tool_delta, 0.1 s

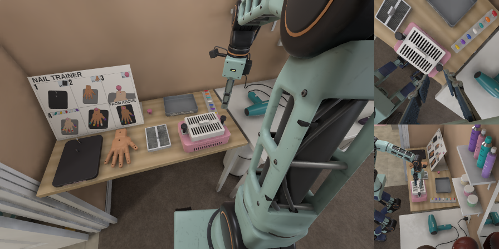R 158 381 469, 0 100 -1, 34 1 94, 42. Base. Camera 600, 0 75 66, 100 0 0

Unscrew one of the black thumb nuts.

R497507520500500549500 B500500500
